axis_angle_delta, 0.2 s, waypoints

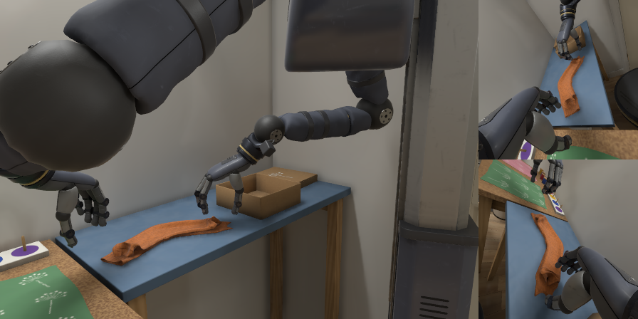R 325 -97 49, 9 5 -99, 90 43 10, 55, tips 15 12 125, 21 82 126, 4 82 126, -12 82 122, -28 85 110. L 463 186 98, 0 -11 -99, -2 99 -11, 55, tips 15 -12 124, 21 -82 125, 4 -82 125, -12 -83 122, -28 -85 109. Base. Camera -8 660 357, 34 -91 -22, -94 -34 -3

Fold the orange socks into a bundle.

right position: 0.0 0.0 -0.2; gripper: 5.5; thumb: 0.0 0.0 0.0; index: 0.0 0.0 0.0; middle: 0.0 0.0 0.0; ring: 0.0 0.0 0.0; little: 0.1 0.0 0.0
left position: 0.0 -0.1 0.0; rotation: 0.88 0.20 0.42 0.1; gripper: 5.6; thumb: 0.0 0.0 0.0; index: 0.0 -0.1 0.0; middle: 0.0 0.0 0.0; ring: 0.0 -0.1 0.0; little: 0.0 0.0 0.0
base: 0.0 0.0 0.0
